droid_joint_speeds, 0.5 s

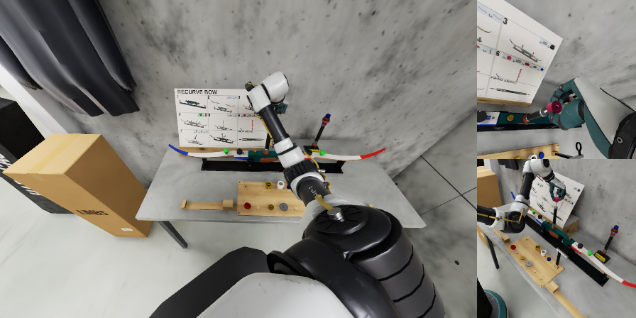R joints 36 37 91 4 -102 45, 498 -537 341, 1 -1 -100, 51 -86 2, 20, tips 14 30 124, 24 63 125, 6 65 125, -10 43 56, -22 41 51. Torso joints 442. Base. Head -34 47. Camera 58 -51 756, 56 -38 -73, -57 -82 0

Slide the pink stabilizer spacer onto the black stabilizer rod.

[-0.14, -0.02, -0.03, -0.01, 0.14, 0.07, 0.95, -0.002, -0.023, 0.010, 0.003, 0.013, 0.004, 0.001, 0.011, 0.005, 0.000, 0.000, 0.000, 0.000, 0.000, 0.000, 0.000, 0.000, 0.000, 0.000, 0.00, 0.00]
